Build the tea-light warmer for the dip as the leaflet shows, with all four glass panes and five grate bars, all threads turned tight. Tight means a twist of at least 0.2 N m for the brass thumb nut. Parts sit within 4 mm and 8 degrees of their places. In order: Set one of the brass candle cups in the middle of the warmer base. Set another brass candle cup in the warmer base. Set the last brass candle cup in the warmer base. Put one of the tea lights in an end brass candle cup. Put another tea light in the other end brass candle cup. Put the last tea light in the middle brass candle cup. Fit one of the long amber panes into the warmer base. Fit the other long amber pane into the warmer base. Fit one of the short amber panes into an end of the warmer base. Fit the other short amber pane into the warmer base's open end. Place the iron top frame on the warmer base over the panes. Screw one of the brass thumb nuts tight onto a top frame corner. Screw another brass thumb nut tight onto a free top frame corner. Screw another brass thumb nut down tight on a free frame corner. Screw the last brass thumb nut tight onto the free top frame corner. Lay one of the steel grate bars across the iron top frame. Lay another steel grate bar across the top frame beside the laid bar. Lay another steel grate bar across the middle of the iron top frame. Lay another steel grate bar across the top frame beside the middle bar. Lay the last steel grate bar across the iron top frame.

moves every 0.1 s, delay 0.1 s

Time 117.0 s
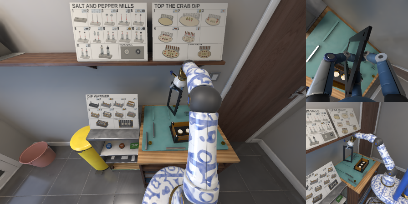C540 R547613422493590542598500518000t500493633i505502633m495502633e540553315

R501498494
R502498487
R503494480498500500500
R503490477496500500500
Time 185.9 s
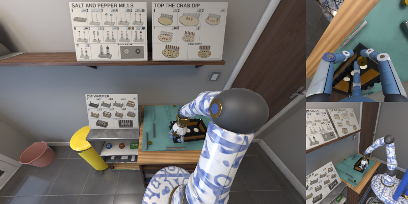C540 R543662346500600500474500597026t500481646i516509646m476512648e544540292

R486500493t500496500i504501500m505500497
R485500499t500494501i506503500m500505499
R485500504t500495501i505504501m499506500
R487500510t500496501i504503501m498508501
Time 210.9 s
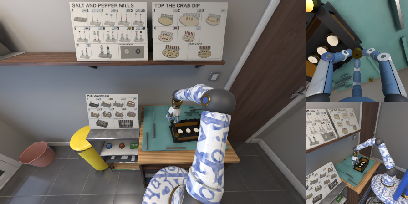C540 R542662384500600501456499590021t500479646i518511646m488507643e553556316

R496498474t500497501i501499500m499500500
R494500478t500495501i502501500
R490501485t500496500m507498497
R487500491t500495500i504503500m503502498
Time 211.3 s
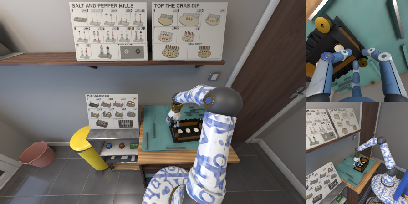C540 R540662375501600500457500590029t500476647i520511646m480508645e552551311

R486499496i504502500m499506500
R485499501m496508501
R486500507m495509502
R489501512m493511503
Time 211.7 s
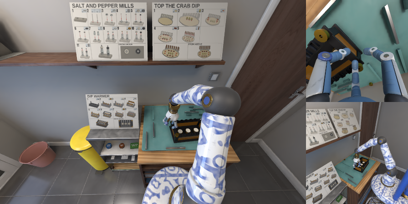C540 R535662374501600500457500590034t500472646i524513646m480505643e550550310

R495501516m491513505
R502502516m489515505
R508502514m488514505
R512501510m488509504
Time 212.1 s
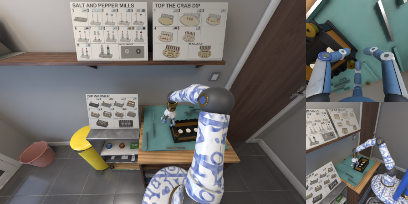C540 R534662380501600500456500590042t500472646i524514646m475519647e549554314

R514500504m495502501
R513499498m502494499
R512500493m505492498
R509500490
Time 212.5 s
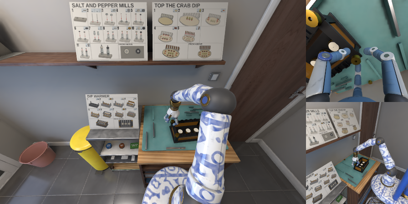C540 R539662380500600500456500590043t500472646i524514646m472519648e551554314

R504500487m504496499
R498499486m504496499
R492499487m505496499
R488500491m508496498
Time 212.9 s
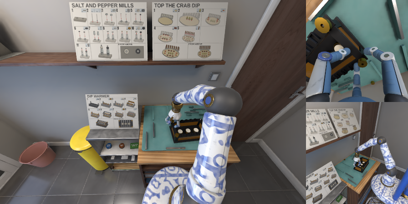C540 R540662375500600500457500590043t500472646i524514646m470515647e552551311

R485500496m509498498e498500500
R484500501m509499498
R485500507m509502499
R487500513m508506500
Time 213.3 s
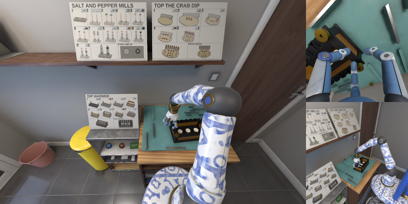C540 R534662374501600500457500590036t500472646i524514646m477502644e550551311

R494501516m503510502
R501502516m498512503
R507502514m495514504
R511502510m491513504
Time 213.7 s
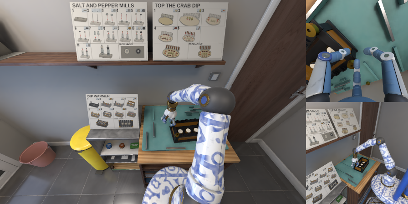C540 R534662380501600500456500590033t500472646i524514646m486512644e550554315

R514501504m489510504
R515500499m493507502
R512499493m497501501
R509499490m498494500
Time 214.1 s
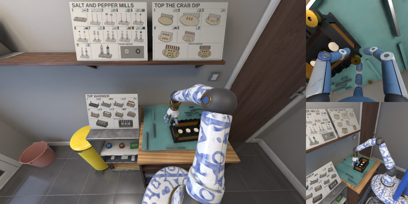C540 R539662380500600500456500590042t500472646i524514646m476522647e552554315

R503500487m502495499
R499500486m504493498
R493500487m505491498
R488500490m508490497
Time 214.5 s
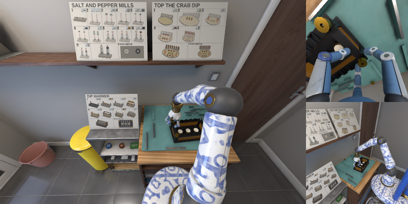C540 R540662375500600500457500590045t500472646i524514646m469520648e552552311

R484500495m510491497
R484500501m511495497
R485500507m510498497
R488500512m508504499
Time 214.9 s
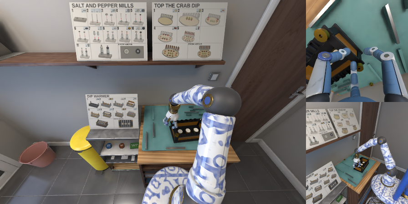C540 R535662374501600500457500590038t500472646i524514646m474502644e550551311

R494501515m504508501
R500501516m499511503
R507501514m494512505
R511502511m491514506
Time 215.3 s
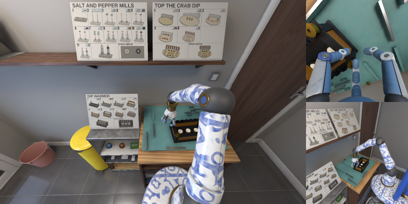C540 R533661379501600500457500590030t500472646i524514646m487506641e549553314

R514502505m487513506
R516501499m485510505
R514500493m489507503
R509500489m494503501
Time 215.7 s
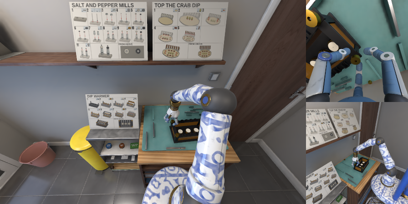C540 R539662380500600500456500590042t500472646i524514646m476521647e552554314

R503500487m497500500
R499500487m503495499
R494499488m505492499
R489500490m509489498
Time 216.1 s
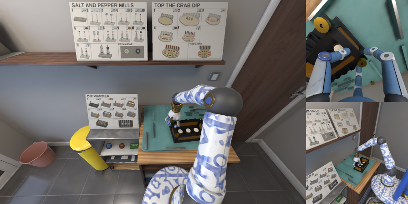C540 R540662375500600500456500590048t500472646i524514646m467525649e552552311

R485500495m512487497
R483500500m516490496
R484500507m517493496
R487500512m514499497
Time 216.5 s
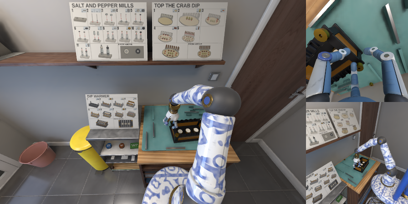C540 R535662374501600500457500590040t500472646i524514646m471505646e550551310

R494500515m508504499
R501501515m502507501
R507501513m497508502
R511501510m493512504
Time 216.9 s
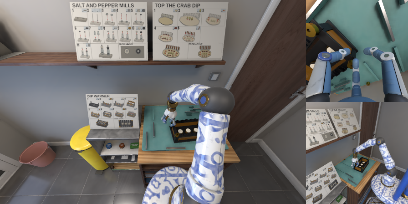C540 R534662379501600500457500590030t500472646i524514646m487505641e549553314

R514501505m488511505
R516501500m484510506
R514501494m483508506
R511501489m485502504
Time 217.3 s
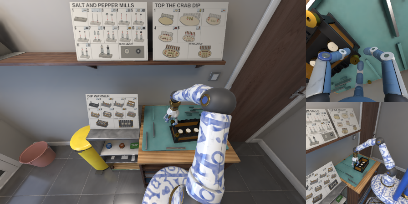C540 R539662380500600500456500590040t500472646i524514646m481522645e551554314

R505500486m491497502
R499500486m497497501
R493499488m500494500
R489500491m503492499
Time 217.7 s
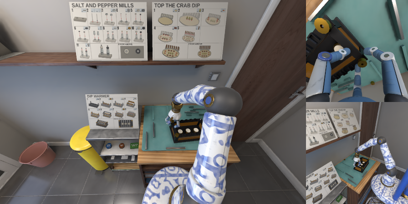C540 R540662375500600500457500590047t500472646i524514646m467521649e552551311

R486500496m508491498
R484500500m513493497
R485499506m517497497
R488500511m517502497
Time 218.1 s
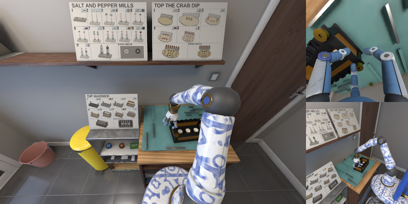C540 R535662374501600500457500590045t500472646i524514646m464507647e549551310

R492500516m518507498
R497500517m514513499e505508510
R505501515m503514502
R512500512m497509502
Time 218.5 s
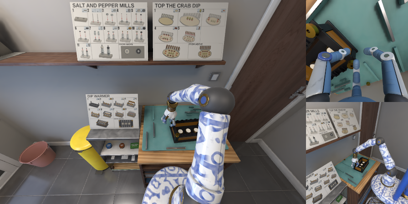C540 R534662379501600500457500590032t500472646i524514646m485509643e550553314

R516500510m492506504
R517500511m492506503
R511500508m494504502
R504499503m495498501
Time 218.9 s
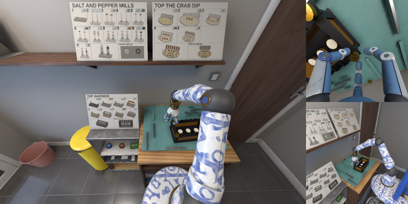C540 R540662384500600500456500590039t500472646i524514646m479519646e553556316

Rm497495500
Rm498495500
R501500498
R503501488
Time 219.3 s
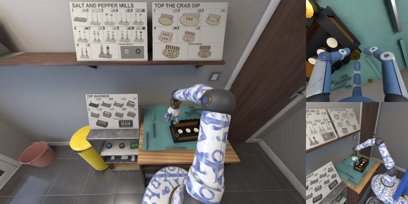C540 R540662384500600500456500590040t500472646i524514646m476515647e553556316

R504501478
R501500477500500501500
R497500482
R492501487
